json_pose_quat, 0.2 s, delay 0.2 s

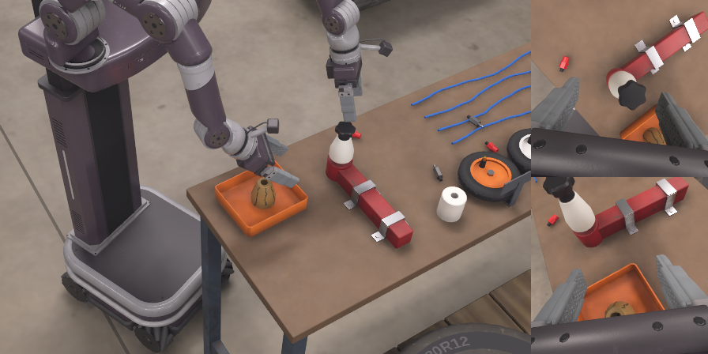R 509 -34 142, 49 57 -66, 75 -66 -1, 86. L 554 168 207, 29 -1 -96, 37 -92 13, 94. Base. Camera 1111 -1077 1461, -35 56 -75, 82 57 5
{"right": {"position": [0.509, -0.034, 0.142], "rotation": [0.173, -0.831, -0.375, -0.373], "gripper": 0.086}, "left": {"position": [0.554, 0.168, 0.207], "rotation": [0.036, 0.969, 0.198, 0.141], "gripper": 0.094}, "base": [0.000, 0.000, 0.000]}

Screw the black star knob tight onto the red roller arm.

{"left": {"position": [0.548, 0.197, 0.220], "rotation": [0.060, 0.934, 0.229, 0.266]}}
